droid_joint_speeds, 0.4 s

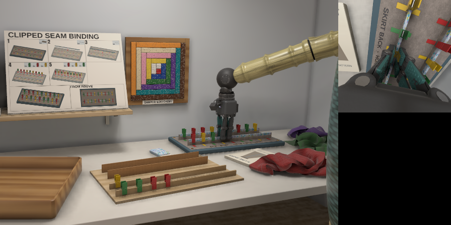R joints 102 30 59 78 107 68 -42, 888 -183 833, 1 0 -100, 99 -11 0, 11. Torso joints 603. Base. Camera -306 699 1200, 87 -46 -19, -46 -89 2

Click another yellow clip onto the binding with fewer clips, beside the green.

[0.04, 0.01, 0.00, 0.03, 0.01, 0.03, 0.02, 0.75, 0.000, 0.000, 0.000, 0.000]
